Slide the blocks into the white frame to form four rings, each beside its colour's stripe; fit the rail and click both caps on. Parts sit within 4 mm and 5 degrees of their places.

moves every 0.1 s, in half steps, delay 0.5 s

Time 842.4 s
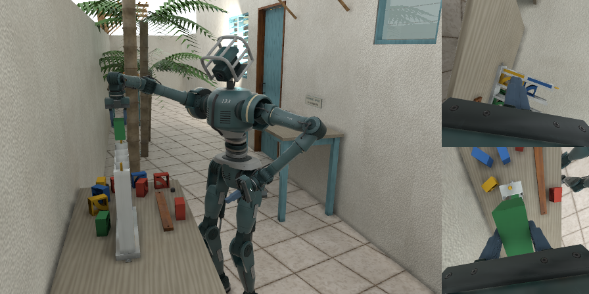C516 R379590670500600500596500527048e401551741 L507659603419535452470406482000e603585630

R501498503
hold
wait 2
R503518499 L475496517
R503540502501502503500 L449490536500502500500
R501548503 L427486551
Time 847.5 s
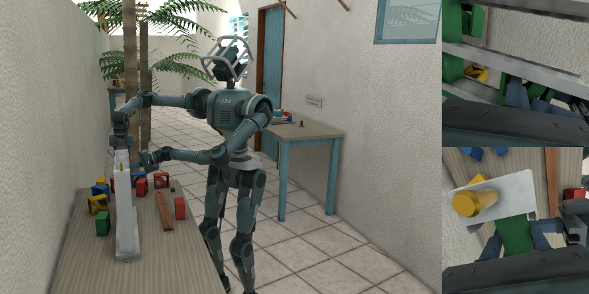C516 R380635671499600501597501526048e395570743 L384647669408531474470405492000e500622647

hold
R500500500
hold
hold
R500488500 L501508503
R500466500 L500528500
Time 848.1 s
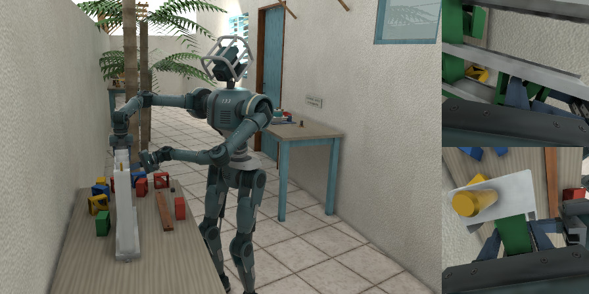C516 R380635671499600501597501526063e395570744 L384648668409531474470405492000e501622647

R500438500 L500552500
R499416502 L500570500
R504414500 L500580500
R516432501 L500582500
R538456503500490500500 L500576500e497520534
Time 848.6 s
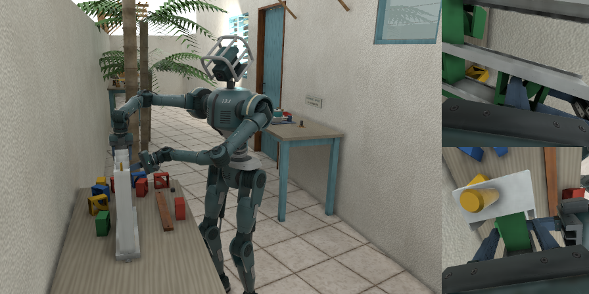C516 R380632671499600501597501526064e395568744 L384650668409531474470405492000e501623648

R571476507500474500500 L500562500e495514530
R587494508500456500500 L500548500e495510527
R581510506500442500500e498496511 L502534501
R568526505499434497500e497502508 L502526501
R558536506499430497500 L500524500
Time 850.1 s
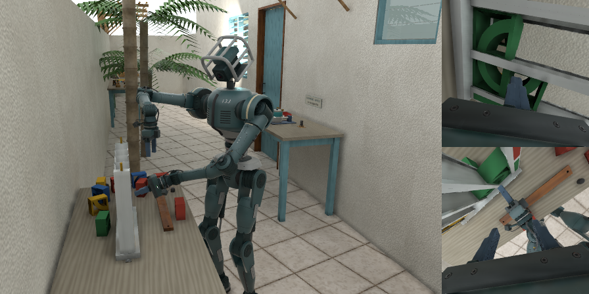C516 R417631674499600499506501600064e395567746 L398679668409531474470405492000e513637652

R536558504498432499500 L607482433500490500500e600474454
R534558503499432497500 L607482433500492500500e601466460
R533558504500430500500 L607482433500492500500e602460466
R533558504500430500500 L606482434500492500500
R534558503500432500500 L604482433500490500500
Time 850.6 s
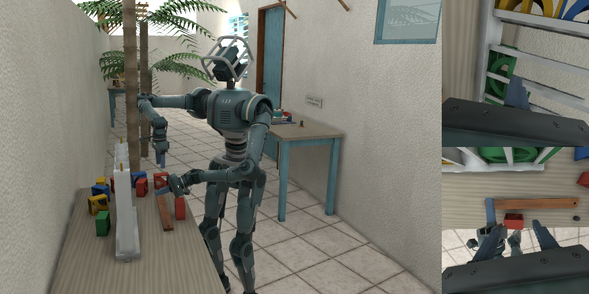C516 R427647675499600500443500582064e395575741 L428673652411532468470405489000e540634634

R536558504500432500500e514522471 L604482433500490500500
R538564503500434500500 L606482434501492498500e594430491
R543572503498436499500 L606482434501492498500e589422497
R542572505498450499500 L606482434500490500500e584420506
R535560505500474500500 L606482434500490500500
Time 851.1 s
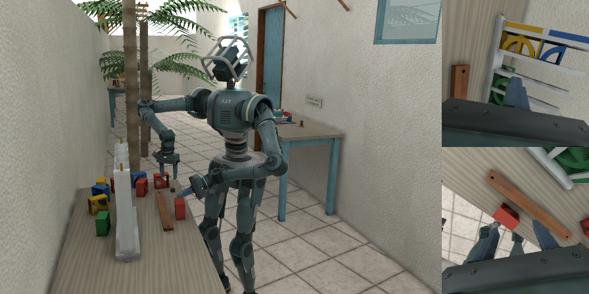C516 R437663676500600500404500529064e398583735 L457668634414533461470406487000e568623626

R523538501500490500500 L605480436500492500500
L603484438500494500500
L588486447500496500500
L566488459
L539492475
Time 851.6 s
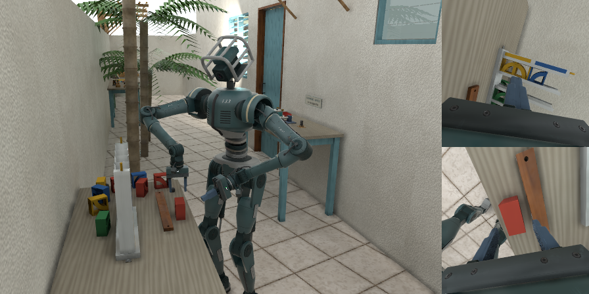C516 R447682677500600500402500480064e403592727 L487663616418534454470406484000e593602626

R500500500 L516498489
hold
hold
hold
hold
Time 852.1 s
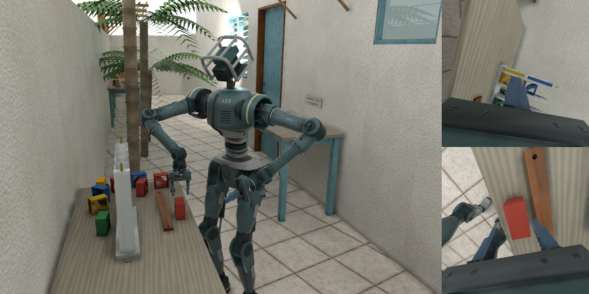C516 R448684677500600500402500479064e404593726 L508659603419534452471406483000e603585630

hold
L497500501
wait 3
R497526498
R495550497500502500500
R497552498
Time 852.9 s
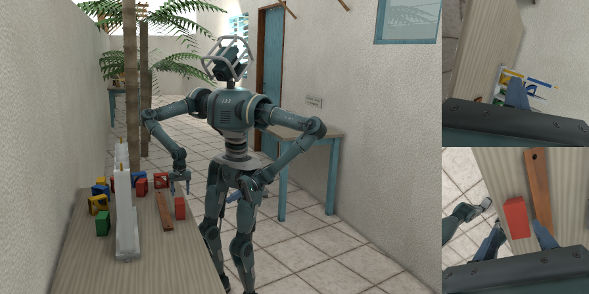C516 R449684677500600500402500479064e404593726 L508659603419534452471406483000e603585630

R498544499
R500540500
R500536500500500500460
R500520500500500500460
R502506501500500500460
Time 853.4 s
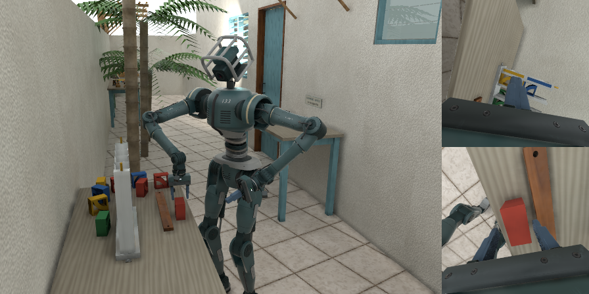C516 R448692677500600500402500480064e406598726 L508659603419534452471406483000e603585630

R500500500498500499460
R502500501500500500490
R502500501500500500490
R500500500500500500490
hold
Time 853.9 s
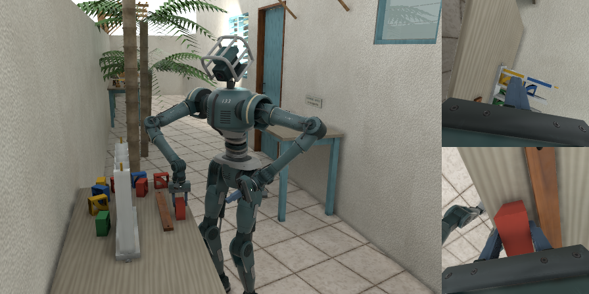C516 R448699677500600500402500480048e408603725 L508659603419534452471406483000e603585630

R500500500
hold
hold
R500476500
R500448500
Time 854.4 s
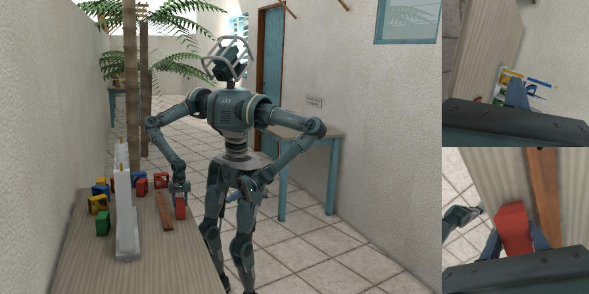C516 R448699677500600501402500480048e408603725 L508659603419534452471406483000e603585630

R499412497 L500500500
R498386499
R492372497500504500500
R487374499500510500500e479426518
R475382498500532500500e478428527
R466392497500554500500
R463408498502568501500
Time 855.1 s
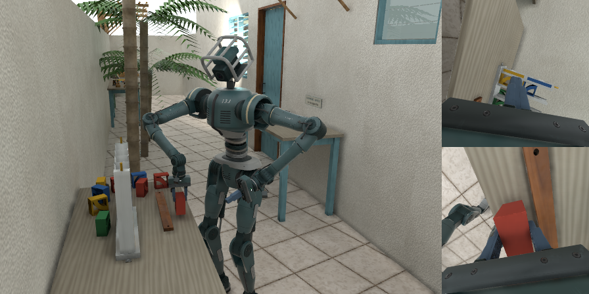C516 R448685677500600500402500480048e404593727 L508659603419534452471406483000e603585630

R464422496501572503500
R464430496499572502500
R464430496500572500500
R462432497500572500500
R462432497502572501500e497458524
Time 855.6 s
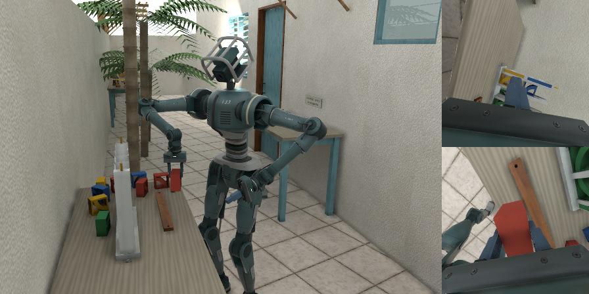C516 R442653676500600500401500510048e398576735 L508659603419534452471406483000e603585630

R462432497502572501500
R462432497500574500500
R461434499500572500500
R457434497500572500500
R457436497502572501500
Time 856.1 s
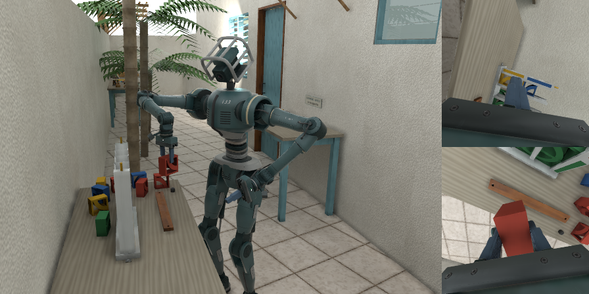C516 R432634676500600500430500572048e396566742 L508659603419534452471406483000e603585630

R454436497502572501500
R452438498499572502500
R447442497499572502500
R446446496500572500500e508470505
R441448496500572500500
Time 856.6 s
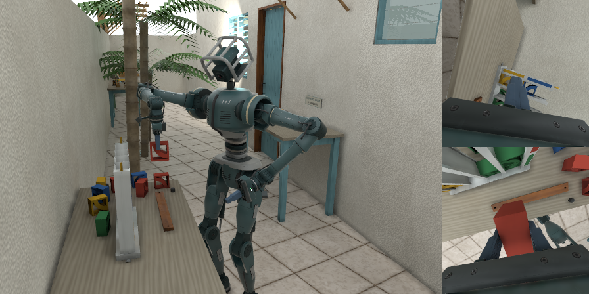C516 R421616675501600500493500600048e397558747 L508659603419534452471406483000e603585630

R438452496501572503500
R434458496501572503500
R421462495500568500500
R409468494500560500500
R418480498499540502500
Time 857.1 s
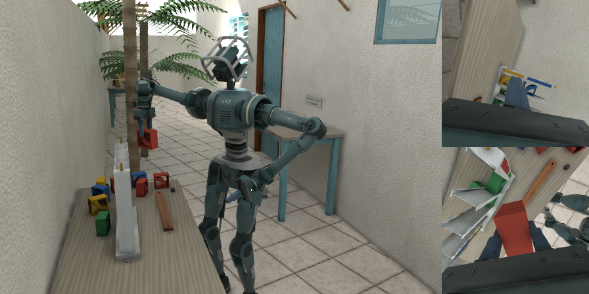C516 R406600674501600500559500581048e399550749 L508659603419534452471406483000e603585630

R439490499499518502500
R468494499
hold
hold
R500496500
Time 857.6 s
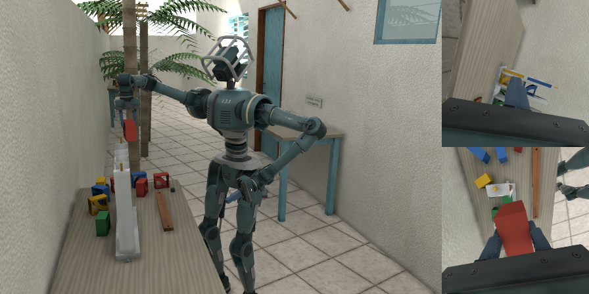C516 R385590673501600500595499531048e401548745 L508659603419534452471406483000e603585630

hold
hold
hold
hold
R503498499
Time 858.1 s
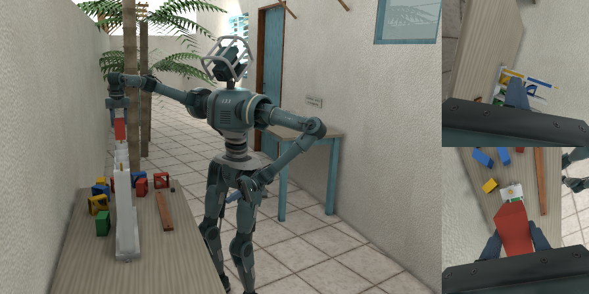C516 R379590673500600500596500527048e401549743 L508659603419534452471406483000e603585630

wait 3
R502520501
R503542502500502500500
R502550504497502501500
R502544501497502501500
R502536501
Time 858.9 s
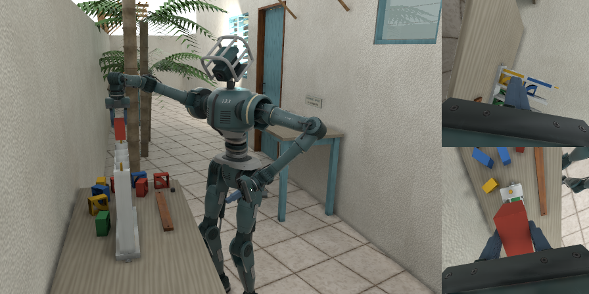C516 R379590673500600500596500528048e401549743 L508659603419534452471406483000e603585630

R503530499
R500528500
R502534501
R502550501
R502564501
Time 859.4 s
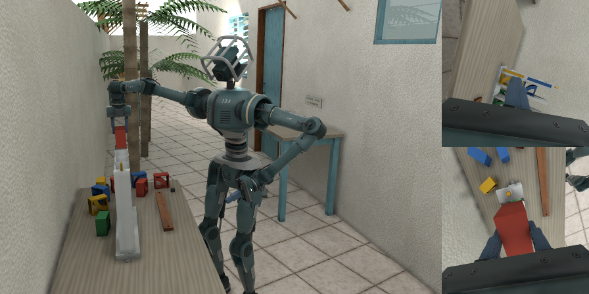C516 R379602673500600499597501526048e398554746 L508659603419534452471406483000e603585630

R502576501
R502582501e494528498
R502584501
R502582501
R503578502
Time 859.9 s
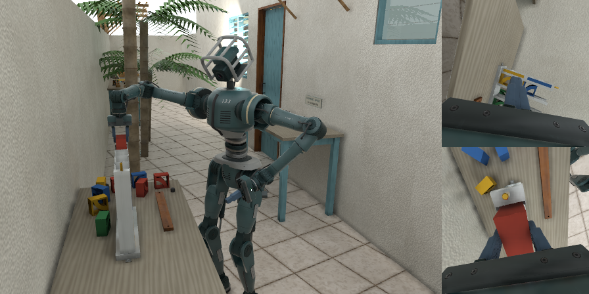C516 R379615673499600499597501526048e396559747 L508659603419534452471406483000e603585630

R503570502
R503552502
R504538500500500500516
R504520500
hold
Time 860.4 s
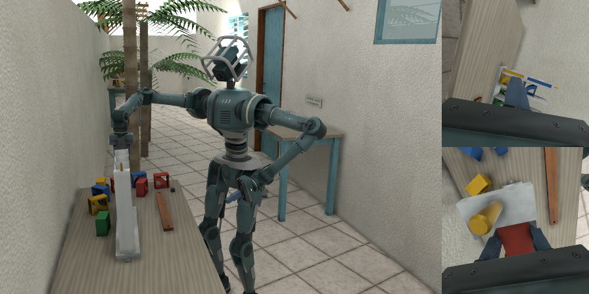C516 R379639673499600499597501526048e395568746 L508659603419534452471406483000e603585630

hold
hold
hold
hold
hold
